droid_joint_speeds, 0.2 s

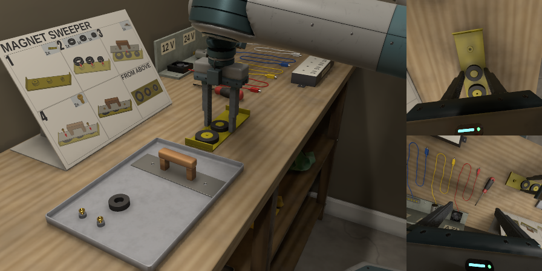R joints 115 35 -101 72 -72 100 -143, 694 -290 254, 0 0 -100, 0 100 0, 128. L joints 103 14 -111 97 101 -72 -22, 588 7 18, 0 0 -100, -98 18 0, 60. Torso joints 626. Camera 338 875 473, 28 -83 -48, -95 -32 0

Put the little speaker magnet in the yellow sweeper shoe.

[0.00, 0.00, 0.00, 0.00, 0.00, 0.00, 0.00, 0.00, 0.09, 0.03, 0.07, 0.01, 0.09, -0.09, -0.04, 0.53, 0.000]
